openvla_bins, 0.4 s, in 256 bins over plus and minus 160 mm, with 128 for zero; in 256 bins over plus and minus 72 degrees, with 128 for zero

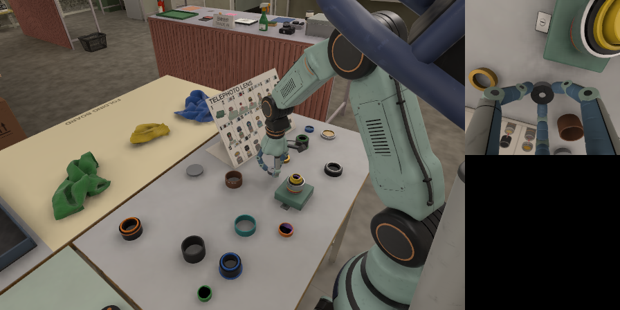R 143 50 992, 4 78 62, -80 40 -45, 34, tips 0 -25 145, 21 12 145, -21 12 145. Base. Camera 701, -4 -79 -62

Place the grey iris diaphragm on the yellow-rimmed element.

140 99 78 128 123 125 34 128 128 128 128 128 128 128 128 128 128 128 128
